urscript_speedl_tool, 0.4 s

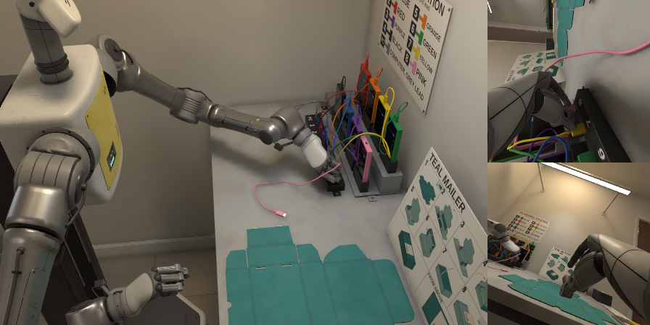R -178 926 662, 82 44 38, 47 -88 2, 9, tips 17 33 122, 18 68 124, 7 47 81, -11 44 71. L 250 978 1074, 75 66 8, -14 4 99, 2, tips 18 -39 122, 19 -65 124, 7 -49 67, -11 -47 60. Base. Camera 1025, -3 65 76, 100 4 0

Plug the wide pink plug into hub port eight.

speedl(in_tool([0.000, 0.000, 0.000, 0.00, 0.00, 0.00]), a=5) # right
rq_move(233) # right
set_thumb([0.000, 0.000, 0.000]) # right
set_index([0.000, 0.000, 0.000]) # right
set_middle([0.000, 0.000, 0.000]) # right
set_ring([0.000, 0.000, 0.000]) # right
speedl(in_tool([0.015, 0.001, 0.011, 0.00, -0.04, -0.04]), a=5) # left
rq_move(255) # left
set_thumb([0.000, 0.000, 0.000]) # left
set_index([0.000, 0.000, 0.000]) # left
set_middle([0.000, 0.000, 0.000]) # left
set_ring([0.000, 0.000, 0.000]) # left
set_base([0.000, 0.000, 0.000])
